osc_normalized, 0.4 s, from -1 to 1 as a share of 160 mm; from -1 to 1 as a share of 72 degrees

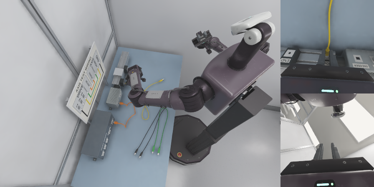R 326 -119 1395, -22 51 83, -31 -84 44, 24. L 601 277 903, 36 31 -88, -65 76 0, 12. Base. Camera -65 580 2149, 38 -24 -90, -61 -79 -4

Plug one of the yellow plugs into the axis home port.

[-0.004, -0.001, 0.001, 0.000, 0.000, 0.000, 0.56, -0.004, 0.002, 0.000, 0.000, 0.000, 0.000, 0.55, -0.002, -0.001, 0.000]
